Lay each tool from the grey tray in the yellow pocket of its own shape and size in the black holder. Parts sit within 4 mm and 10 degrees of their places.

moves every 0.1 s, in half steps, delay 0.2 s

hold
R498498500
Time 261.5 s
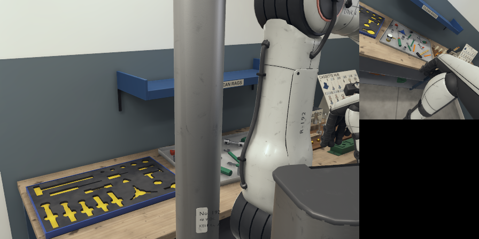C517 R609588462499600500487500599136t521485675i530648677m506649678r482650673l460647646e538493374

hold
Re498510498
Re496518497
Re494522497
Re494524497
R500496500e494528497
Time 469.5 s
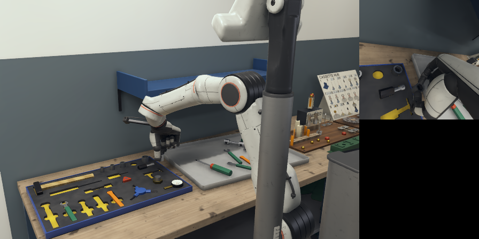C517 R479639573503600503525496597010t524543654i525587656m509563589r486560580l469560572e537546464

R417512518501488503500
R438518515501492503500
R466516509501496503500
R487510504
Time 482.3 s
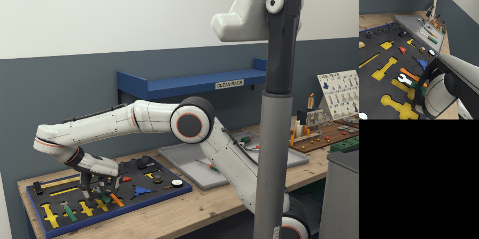C517 R432643496503600504584495554001t524550654i526582656m509564589r486560580l469559573e506559448

R470516484
R489510494
hold
hold
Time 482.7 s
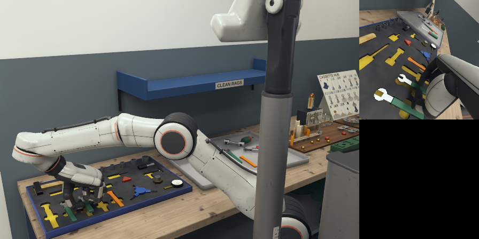C517 R422647490503600504586496552001t524550654i526582656m509564589r486560580l469559573e496569447

hold
hold
hold
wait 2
R504498500
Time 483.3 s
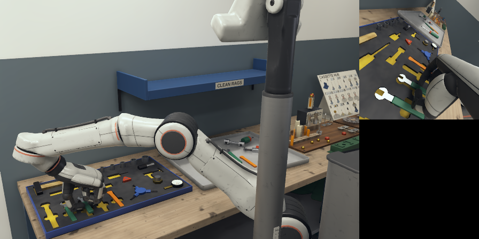C517 R422647490502600503585497552001t524550654i526582656m509564589r486560580l469559573e496569447

hold
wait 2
R501502498498502499500
R501506498496504498500
R502506501
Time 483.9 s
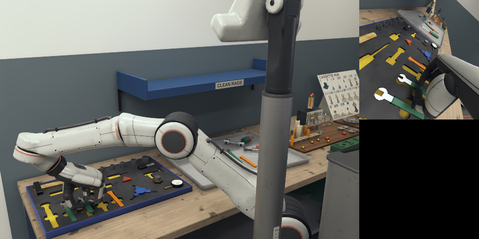C517 R422647490502600503585497552001t524550654i526582656m509564589r486560580l469559573e496569447

R502504501
R503502499500500500500
hold
hold
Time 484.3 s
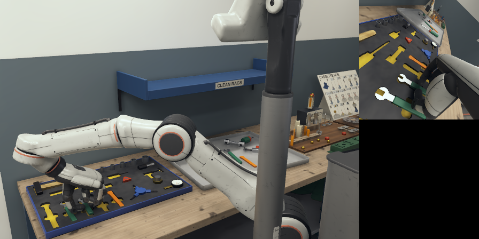C517 R422649490503600502586497550001t524550654i526582656m509564589r486560580l469559573e495571448

hold
Rt501504498i501496498
R503498499502500501500t500501500i500499500
Rt500499500i500501500
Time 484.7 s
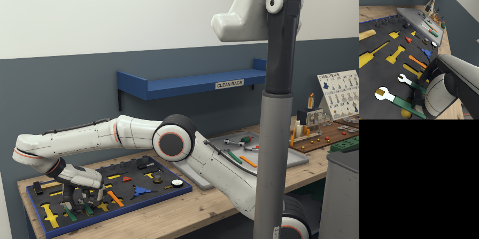C517 R422649490503600502586496550001t524550654i526582656m509564589r486560580l469559573e495571448

R503498499498500499500t500498500i500502500
R503496499t500498500i500502500
R503492499t500497500i499503500
R511482497502494501500t500495500i499506500m500499506r500500504l501498503
